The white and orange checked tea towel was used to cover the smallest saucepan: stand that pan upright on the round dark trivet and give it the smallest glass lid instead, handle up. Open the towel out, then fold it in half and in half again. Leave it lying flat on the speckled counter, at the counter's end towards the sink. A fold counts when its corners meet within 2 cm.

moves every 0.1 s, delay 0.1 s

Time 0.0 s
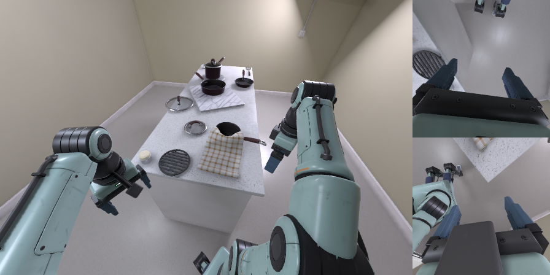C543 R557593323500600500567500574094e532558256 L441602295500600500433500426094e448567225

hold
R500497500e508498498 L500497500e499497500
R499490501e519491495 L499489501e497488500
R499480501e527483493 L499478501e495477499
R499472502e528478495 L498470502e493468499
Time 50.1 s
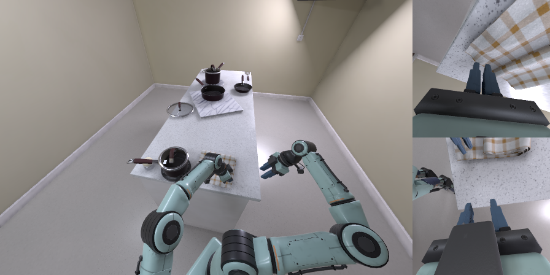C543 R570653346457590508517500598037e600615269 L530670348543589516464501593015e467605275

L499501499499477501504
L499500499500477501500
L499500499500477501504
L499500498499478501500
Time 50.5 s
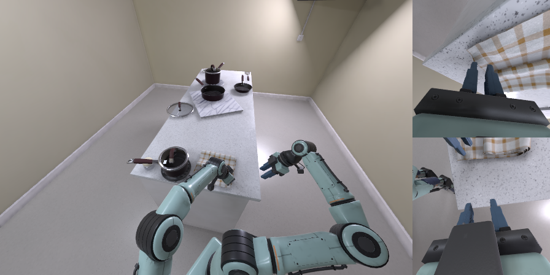C543 R570653346457590508517500598037e600615269 L530670347536589526440501580023e469598271

L498501498499477501504
L498501499499477501500
L498501499499477501505
L499500499500477501500
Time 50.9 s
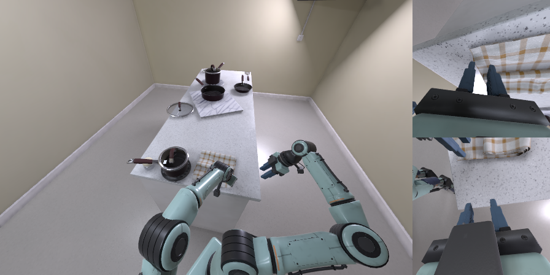C543 R570653346457590508517500598037e600615269 L529670347527590534421501561032e476593267

L499500499500478501504
L499501498500478501500
L499502498499479501500
L499507499499482500500
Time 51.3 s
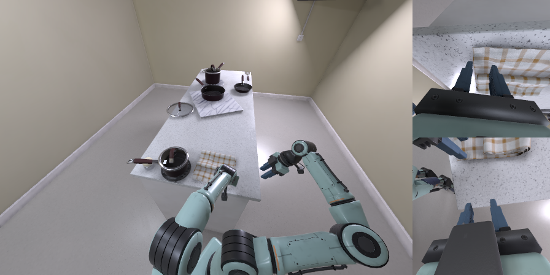C543 R570653346457590508517500598037e600615269 L529670346517590539408500539036e484590263

L499513500499487500500
L499517500
L500518499
L500512500
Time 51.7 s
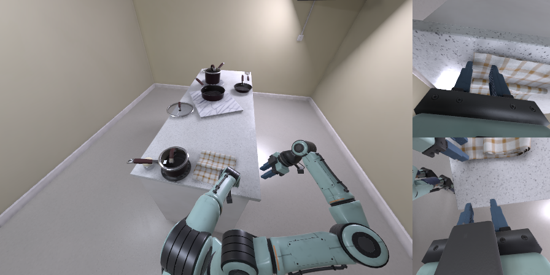C543 R570653346457590508517500598037e600615269 L528674346512591540404500528036e487591263

hold
hold
hold
L500503499500499501492
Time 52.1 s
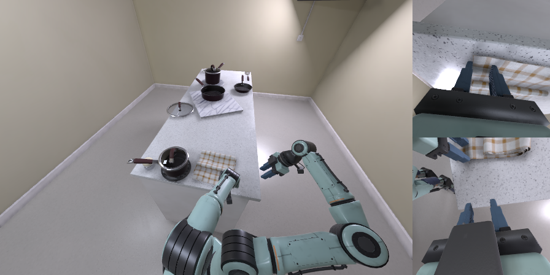C543 R570653346457590508517500598037e600615269 L529676347512591541404500528036e488592263

L500503499500498500490
L500502499500497500490
L500502500499496500490
L500503500499496500491
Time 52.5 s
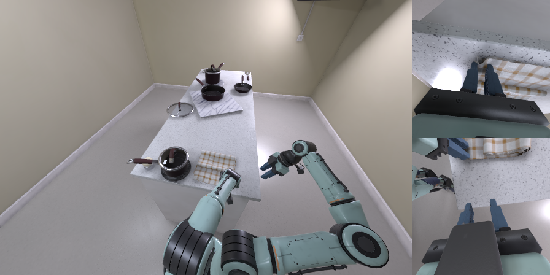C543 R570653346457590508517500598037e600615269 L529675346511590541403500525016e489591263

L500503500499497500492
L500503499500497500495
L500503499500497501500
hold
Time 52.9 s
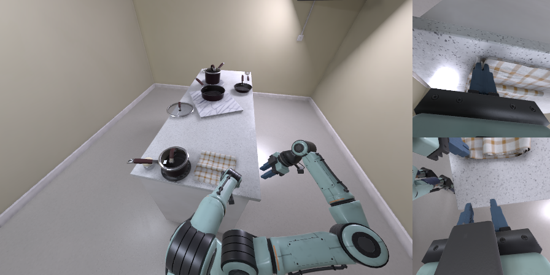C543 R570653346457590508517500598037e600615269 L529675346509590542402500521002e490592262

L500502500
L498496501499500500500
L497490502
L495483503
